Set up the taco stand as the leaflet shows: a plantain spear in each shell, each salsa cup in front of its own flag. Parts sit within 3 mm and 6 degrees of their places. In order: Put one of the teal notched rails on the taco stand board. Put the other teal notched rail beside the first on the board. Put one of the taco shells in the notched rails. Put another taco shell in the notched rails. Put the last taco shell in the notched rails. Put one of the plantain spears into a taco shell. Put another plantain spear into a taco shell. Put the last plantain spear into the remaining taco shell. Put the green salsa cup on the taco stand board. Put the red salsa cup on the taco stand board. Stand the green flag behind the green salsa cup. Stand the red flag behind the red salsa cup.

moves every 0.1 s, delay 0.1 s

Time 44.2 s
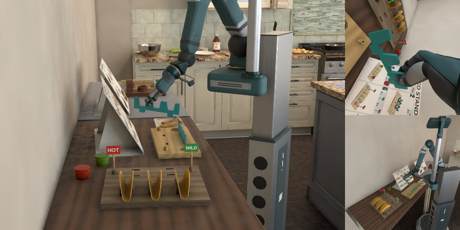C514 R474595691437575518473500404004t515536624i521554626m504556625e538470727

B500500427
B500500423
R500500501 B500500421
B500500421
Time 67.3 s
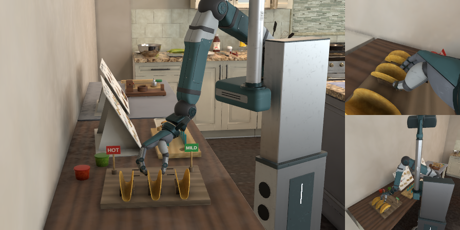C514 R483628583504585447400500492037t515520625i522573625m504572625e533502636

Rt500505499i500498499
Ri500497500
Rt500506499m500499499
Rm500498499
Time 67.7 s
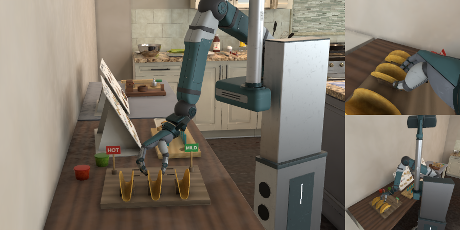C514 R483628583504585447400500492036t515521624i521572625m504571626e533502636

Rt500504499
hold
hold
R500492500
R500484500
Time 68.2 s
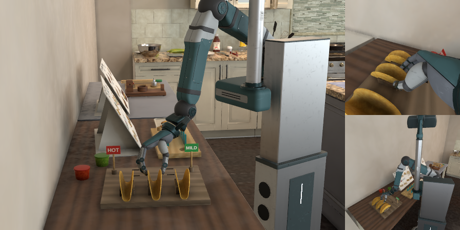C514 R483628583504585447400500492035t515521624i521572626m504571625e533502636

R499478502
R497474506500501500500
R490471515500504500500
R483470526500506499500
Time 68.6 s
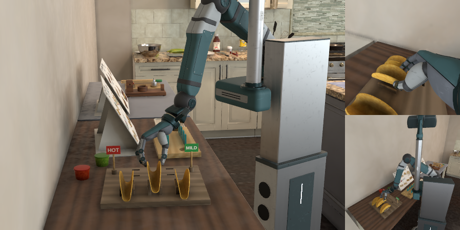C514 R483619584504585447400500493035t515521624i521572626m504571625e536495639

R478469534500508499500
R475469537500509499500
R474471538500509500500
R474471539500509500500
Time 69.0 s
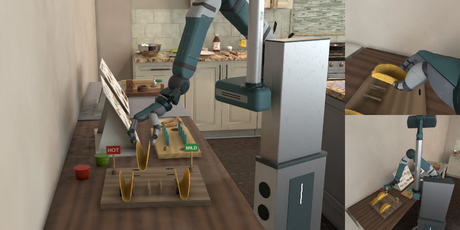C514 R474606597498585447400501504035t515521624i521572626m504571625e538485649

R474472540500509500500
R473472540500510499500
R473472540500510499500
R473472540500509500500
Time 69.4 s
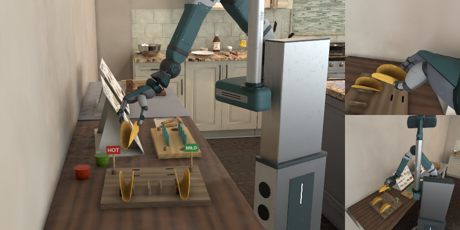C514 R462594614491585447402501518035t515521624i521572626m504571625e541478660

R473472540500509500500
R474472540500509500500
R474473540500508500500
R475474539500508500500
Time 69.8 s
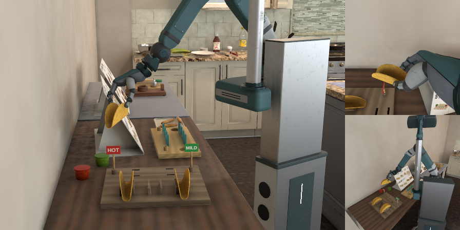C514 R450581630484584449405502532035t515521624i521572626m504571625e544474669

R478477534500507500500
R482481528500506500500
R487487520500504500500
R492492513
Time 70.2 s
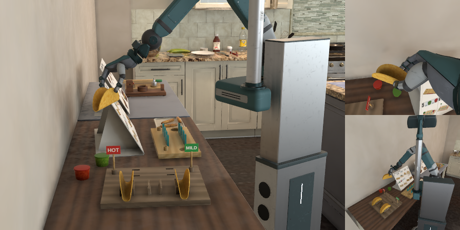C514 R441572644479584451409502542035t515521624i521572626m504571625e545472674

R497496506500501500500
R499498503
hold
hold
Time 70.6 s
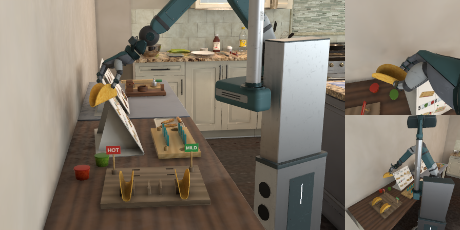C514 R439569647478585451410502544035t515521624i521572626m504571625e546472675

R500500500
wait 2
B497500498
B487500491
B474500484
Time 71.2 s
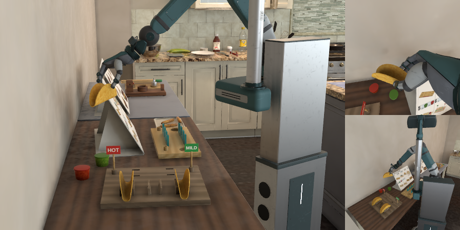C514 R439570648478584451410502544035t515521624i521572626m504571625e546472675

B461500482
B450500478
R501499499 B442501471
B439501466
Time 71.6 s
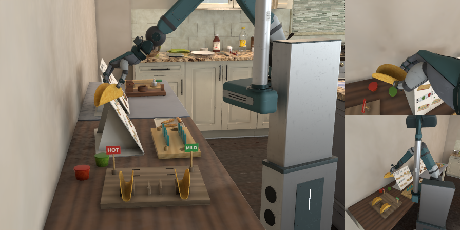C514 R445570647474584453414502551035t515521624i521572626m504571625e554472666

R500500502 B439501466
R500500501 B443500467
R500500500500500500500 B449500470
B459499474
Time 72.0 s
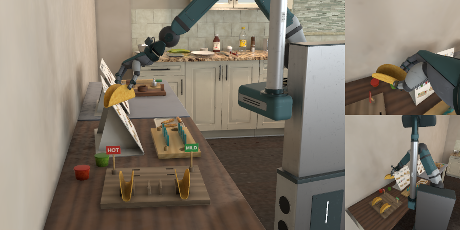C514 R456569641469585457420502560035t515521624i521572626m504571625e566472648

B471499482
B485499490
B492499493
B487499490
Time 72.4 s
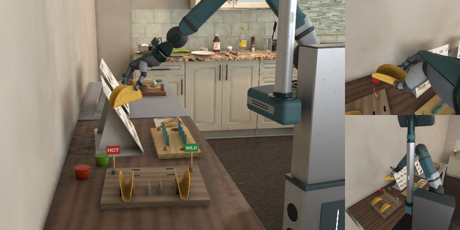C514 R462569637467585458424502565035t515521624i521572626m504571625e572471638

R500500499 B473499484
B459500478
R501498496 B449500473
R501499501 B442500470
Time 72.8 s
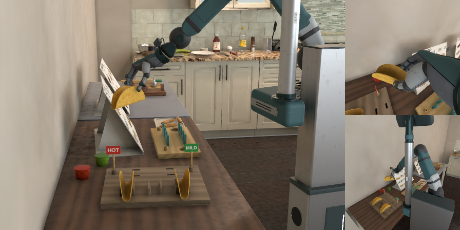C514 R465570633465584459426502567035t515521624i521572626m504571625e576472629

R500500502 B439501468
B439501467
B443501470
B451501474
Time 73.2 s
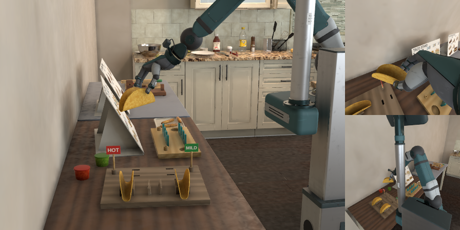C514 R474569623462585463433502574035t515521624i521572626m504571625e584472609

B461500479
B474500487
R500500500 B488500493
hold
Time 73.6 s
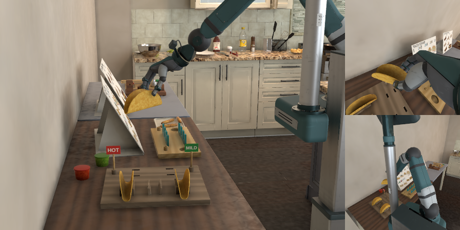C514 R480569615459585465437502578035t515521624i521572626m504571625e588472595

hold
hold
hold
hold
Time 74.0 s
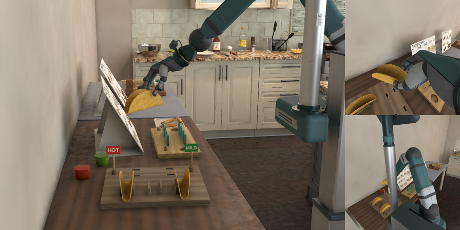C514 R480569615459584465438502578035t515521624i521572626m504571625e588471594

R500500501
hold
hold
R503503506500501500500
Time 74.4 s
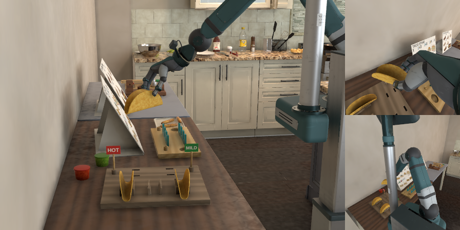C514 R480569615459585465438502578035t515521624i521572626m504571625e588472594

R506508516500503501500
R511514529500506501500
R515519538500508501500
R518522544500509501500
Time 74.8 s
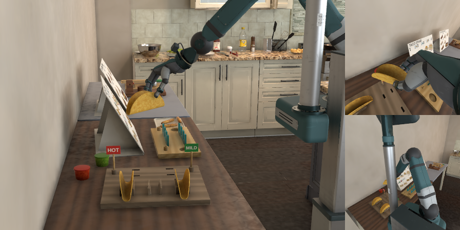C514 R482573621457584467441501581035t515521624i521572626m504571625e588472596

R518523547500510502500
R519524548500510502500
R519524548500510501500
R519524548500510501500
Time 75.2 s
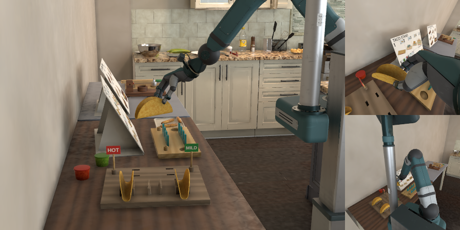C514 R489583641451583474453500588035t515521624i521572626m504571625e585476604

R519524548500510502500
R519524548501510502500
R519524548501509501500
R519524548501509501500
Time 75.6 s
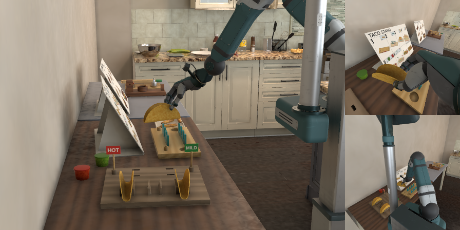C514 R496593661446582481467500594035t515521624i521572626m504571625e582483615

R519525548501509502500
R519525546501509502500
R518525544501508501500
R516523538501507501500
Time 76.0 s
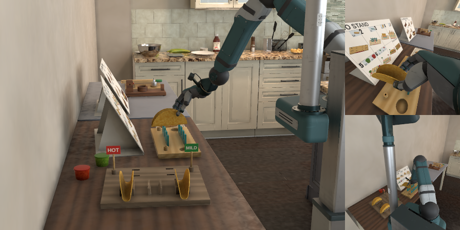C514 R503604681442581489480498598035t515521624i521572626m504571625e581492626

R513521530500506501500
R509516520500504501500
R505511511
R502505504
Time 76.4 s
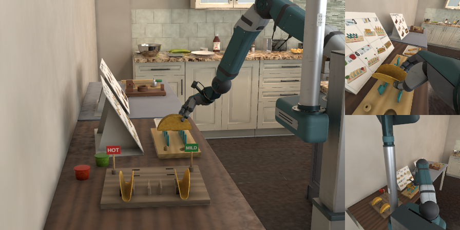C514 R508613694441580494488498599035t515521624i521572626m504571625e580500634

R502502501
hold
hold
R500500500500500500500
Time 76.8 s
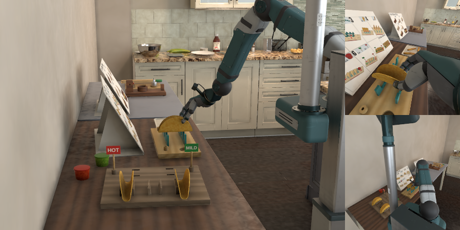C514 R509614695440580495488498599035t515521624i521572626m504571625e580501635

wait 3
R501503497
R501508494
R501512495500500501500
R500514498
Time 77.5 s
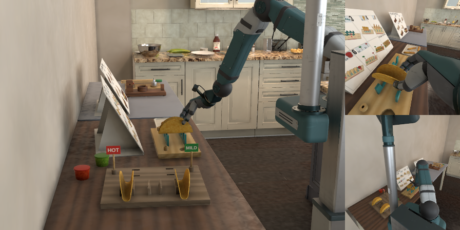C514 R509616694440580495488498599035t515521624i521572626m504571625e579502635

R500514500
R500511500
R500509499
R500506500
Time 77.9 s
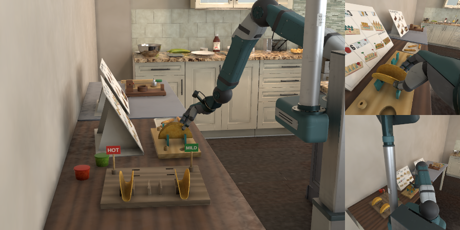C514 R509622693440580495488498599035t515521624i521572626m504571625e578506637

R500504500
hold
hold
Rt500503500m500499500
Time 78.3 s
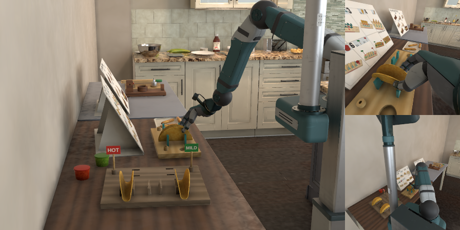C514 R509624693440580495488498599035t515521624i521572626m504571625e577508637

Rt500501500i500499500
Rt500499500i500501500m500501500
Rt500497500i500504500m500503500
Ri500503500
hold
Ri500501500m500502500
Rm500502500
